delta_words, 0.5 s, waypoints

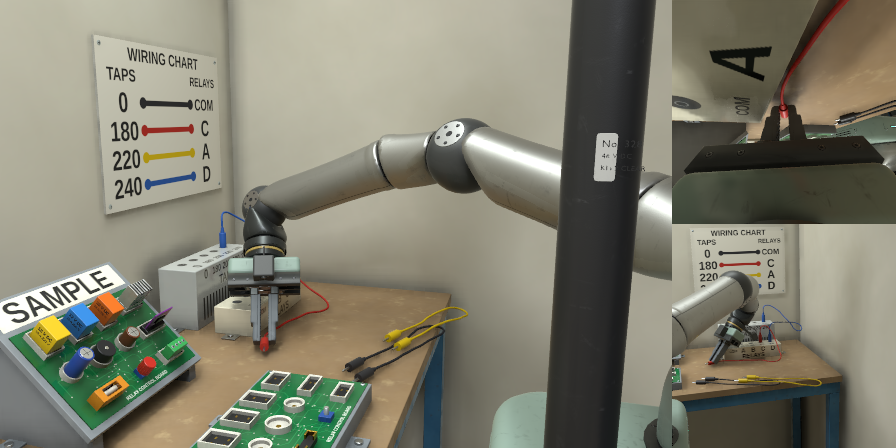R -108 321 844, 5 76 -64, 100 0 8, 12. Base. Camera 343, 0 18 98, 100 0 0

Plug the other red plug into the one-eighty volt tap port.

R left 10 up 100 away 20 tipaway 7 ccw 4 tipleft 21 close 12 B500500500
